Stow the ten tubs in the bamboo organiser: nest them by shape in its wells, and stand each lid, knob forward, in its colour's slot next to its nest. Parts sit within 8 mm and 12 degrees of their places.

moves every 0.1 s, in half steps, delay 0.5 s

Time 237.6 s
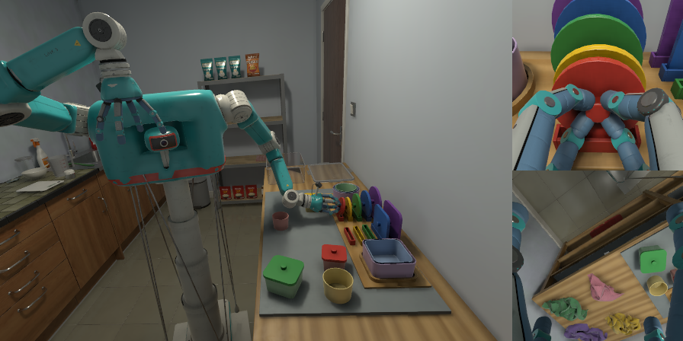C520 R423524404499600500599501514126t500427623i572500623m500572623r428500623e358498398 L581641503598520494510431429012t500513622i512500622m500487622r486500622e511575551

L497498501t500493497i489499495m501512495r511499495
Lt500501500i501500500m500499500r499500500
L496498500t500502500i502500500m500498500r498500500
L493496501t500503499i503500499m500497499r498500499
L482494501t500503499i503500499m500497499r497500499
L471488501
L478466502t500512501i512500501m500489501r489500501
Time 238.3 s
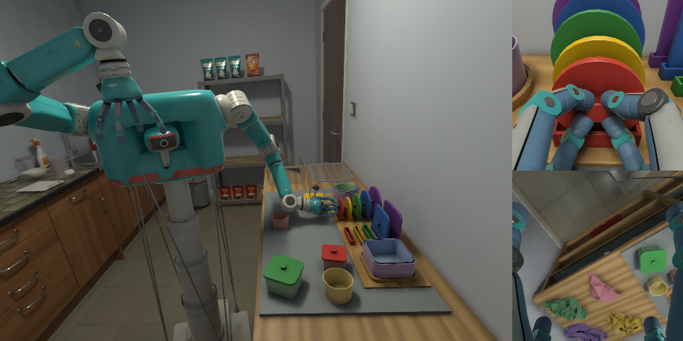C520 R423524403499600500599501514126t500427623i572500623m500572623r428500623e358498398 L581642503599516494507430429013t500513622i513500622m500486623r486500622e510577549

L491446496499498502500t500520501i520500501m500481501r481500501
L493444469496494509500t500527501i527500501m500474500r474500501
L486452443492490520500t500527501i529500501m500472500r472500500
L482468426489488528500t500518500i521500500
L481482419490486530500
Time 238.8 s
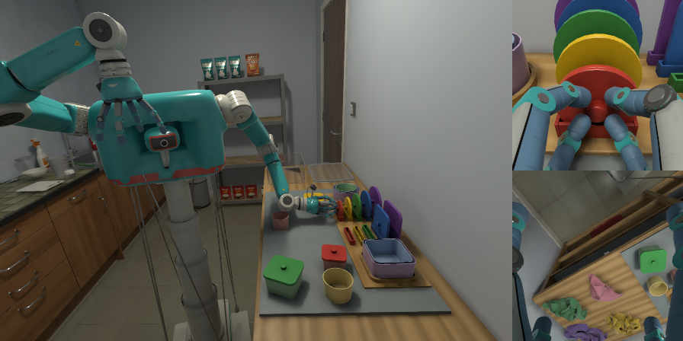C520 R423524403499600500599501514126t500427623i572500623m500572623r428500623e358498398 L576640503599516494507430429022t500518622i517500622m500482622r481500622e507576552

L482490417490486530500
L482492417490486530500
L481492419488486530500
L481492419488486530500
L481492419490486530500
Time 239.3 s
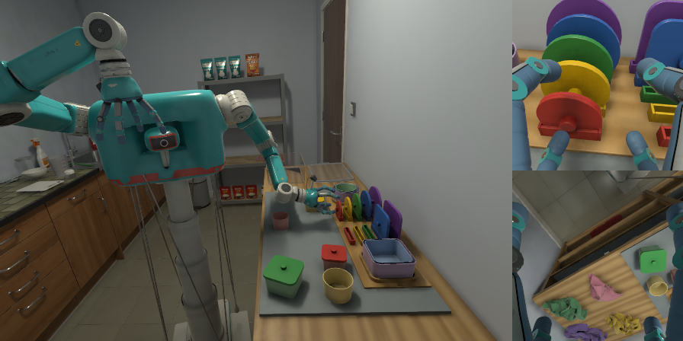C520 R423524403499600500599501514126t500427623i572500623m500572623r428500623e358498398 L573629492596529500521428433085t500550624i549500624m500452624r451500624e508574553

L481492419490486530500
L481492419490486530500
L481494419490484530500
L481496419488486530500
L483496420488486530500
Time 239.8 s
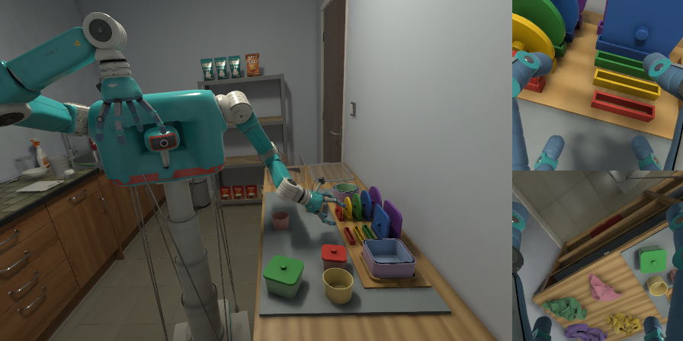C520 R423524403499600500599501514126t500427623i572500623m500572623r428500623e358498398 L567628470583556507550433446093t500553623i553500623m500447623r447500623e511586537

L485498420490486530500e497514406
L481502419489486532500
L481504419488486530500
L482506422488486530500
L482508422488486530500
